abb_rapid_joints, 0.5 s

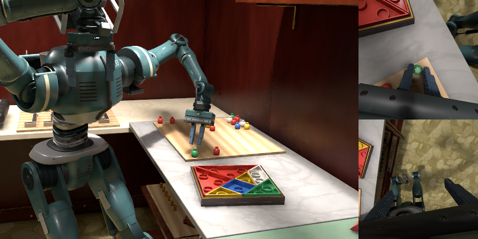R joints 153 46 -118 105 -46 100 -128, 355 -217 400, 0 0 -100, 0 -100 0, 110. L joints 45 111 -74 134 -73 45 -60, 258 342 74, 14 -40 -91, -95 -31 -1, 21. Torso joints 367. Base. Camera 1242 -884 600, -63 73 -27, 75 66 3
T_ROB_R: MoveAbsJ [152.8,45.7,-118.4,104.5,-45.7,100.1,-128.2], vmax, fine, tool0;
T_ROB_R: g_MoveTo 110.0;
T_ROB_L: MoveAbsJ [45.5,111.0,-74.2,133.7,-73.4,44.6,-60.0], vmax, fine, tool0;
T_ROB_L: g_MoveTo 21.3;
Set_torso [366.6];
Set_base [0.0,0.0,0.0];

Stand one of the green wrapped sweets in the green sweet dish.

T_ROB_L: MoveAbsJ [45.2,110.7,-75.4,132.5,-72.3,44.5,-63.7], vmax, fine, tool0;
Set_base [0.1,-0.1,0.0];
